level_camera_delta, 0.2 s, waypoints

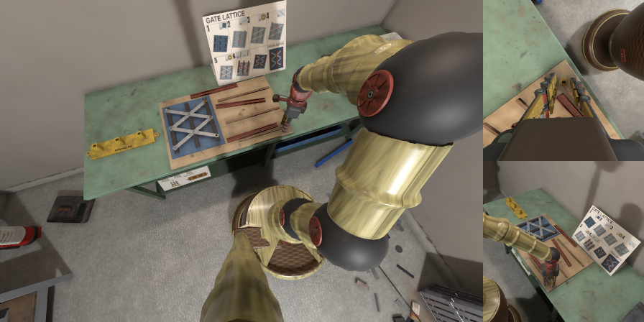R 216 679 448, 1 100 1, -25 1 -97, 31. Base. Camera 714, 0 93 36, 100 0 0

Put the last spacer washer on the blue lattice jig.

R500500500500500500483
